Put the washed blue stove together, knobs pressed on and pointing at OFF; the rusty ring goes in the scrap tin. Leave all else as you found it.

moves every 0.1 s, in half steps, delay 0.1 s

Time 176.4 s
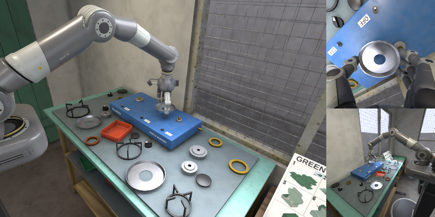C529 R514626487500600501490499600110t500430675i530555678m500563678r470556678e447518424

R585506447501502498500
R562510463
R538514477
R517510490498502499500
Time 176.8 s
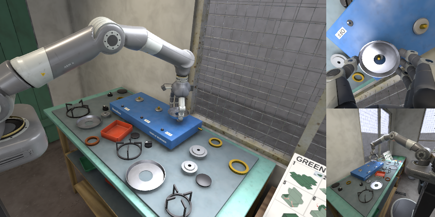C529 R530628477500600502491498600110t500430675i530555678m500563678r470556678e455526420

hold
hold
R500498500
hold
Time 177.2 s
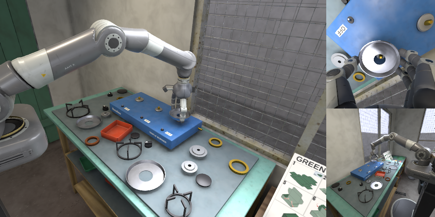C529 R531629476500600501492499600110t500430675i530555678m500563678r470556678e456528420

hold
hold
R498516503
R498532506
R498536506
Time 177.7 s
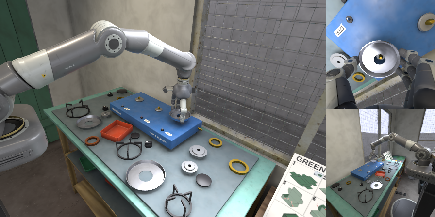C529 R531631477500600501492499600110t500430675i530555678m500563678r470556678e456529420

R501528503
R500520500
R500514500
R500508500
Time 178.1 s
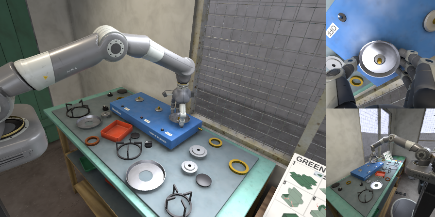C529 R531637477500600501492499600110t500430675i530555678m500563678r470556678e457532421

hold
hold
Rt500509501i500495500m500497500r500495500
R500504500500498500500t500501500i500500501m500500501r500499500
Rt500498500i500502500m500502500r500502500
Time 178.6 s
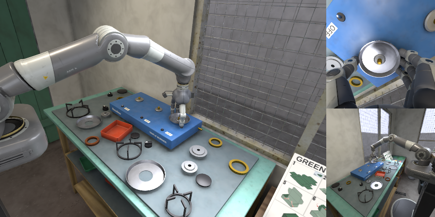C529 R531637477500600502492498600111t500429675i530555678m500563678r470556678e457532421

Rt500498500i500503500m500503500r500503500
Rt500497500i500504500m500504500r500504500
Rt500494500i500513500m500508500r500512500
Rt500491500i500518500m500510500r500518500
R498502499t500492500i500520499m500506500r500519499
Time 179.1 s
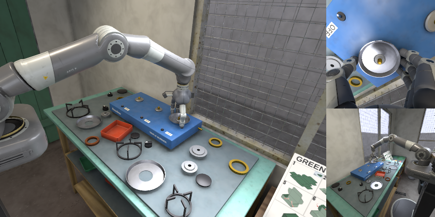C529 R531637477500600502491498600120t500425675i530560678m500568679r470561678e457532420

R498494499i500515499m500502500r500508500
R500484500t500498500i500506500r500500499
R500472500t500502500i500497500r500497500
R500464500t500505500i500494500r500497500
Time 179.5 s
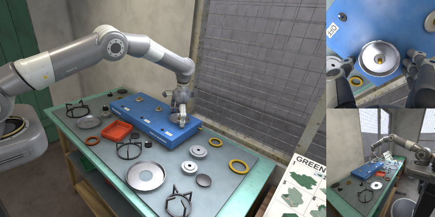C529 R531636477500600502491498600133t500418675i530580677m500574679r470576678e457532420

R500466500t500505500
R500476500i500498500
R500490500
hold
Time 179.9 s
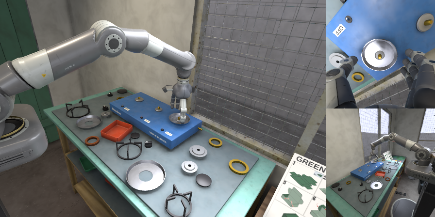C529 R531629477500600502491498600128t500423675i530574678m500574679r470574678e456528420

hold
R493488485500502500500t500491500i500508500m500509499r500509500
R483480464500504500500t500486501i500517500m500513500r500518500
R471482436500506500500t500482498i500520497m500516497r500521497
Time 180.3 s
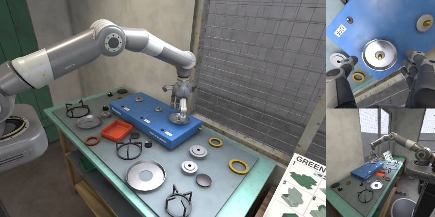C529 R530628476500600501492499600130t500422675i530576678m500576678r470576678e455526419

R460494417499506502500t500488498m500514497r500513497
R457502404499508502500
R455508403500508500500t500495498
R454512405500508500500i500501500
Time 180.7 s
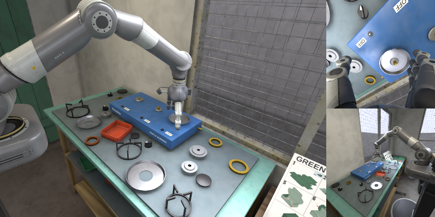C529 R523626459500600501497499600152t500405674i530595675m500594676r470595675e451510409

R454514405499508502500t500497499
R456512406499508502500
R455512403499508502500
R455512403499508502500
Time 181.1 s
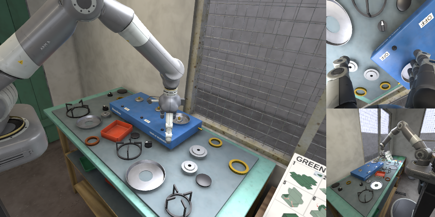C529 R512629438501600502503498600152t500402673i530596675m500596675r470596675e445498398

R456512406499508502500
R456512406499508502500
R457514404499508502500
R456520406499506502500
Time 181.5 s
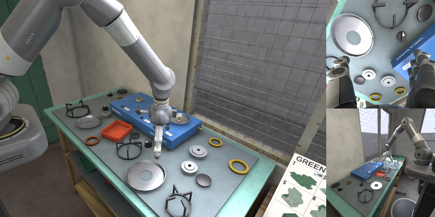C529 R502632417501600502509498600152t500401673i530596675m500596675r470596675e440491388

R458530410499506502500
R463548423499506502500
R472560439500506500500
R485556463
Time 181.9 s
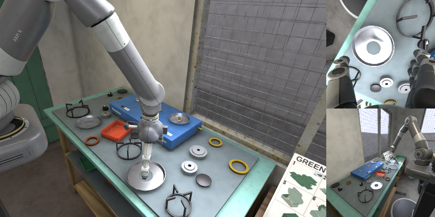C529 R493639397500600502514498599152t500401673i530596675m500596675r470596675e439489380

R493540485
R497520498
hold
hold
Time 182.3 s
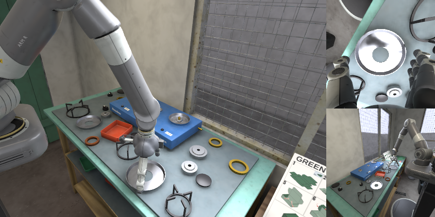C529 R491648392500600502516498599152t500401673i530596675m500596675r470596675e444493378

hold
R500500500
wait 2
R498512499
R497524501
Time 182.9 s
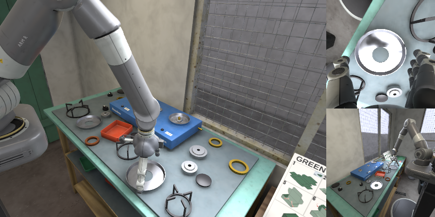C529 R491648392500600502516498599152t500401673i530596675m500596675r470596675e444493378

R499526502
R500522500
R500516500
R500512500
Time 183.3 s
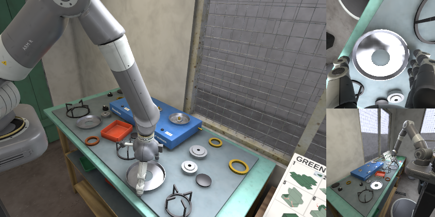C529 R490654392500600502516498599152t500401673i530596675m500596675r470596675e447496379

hold
hold
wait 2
Rt500506503i500495502m500496502r500495502
Ri500494503m500495503r500495503
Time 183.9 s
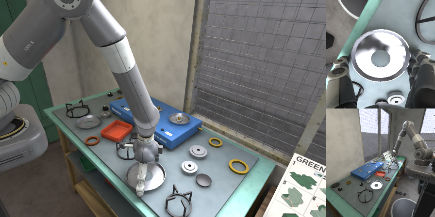C529 R490655392500600502516498599152t500402673i530596675m500596675r470596675e448497379

Rm500495503
Ri500497502m500495502r500496502
Rt500498499i500494501m500499500r500494501
hold
Rt500498499r500496500
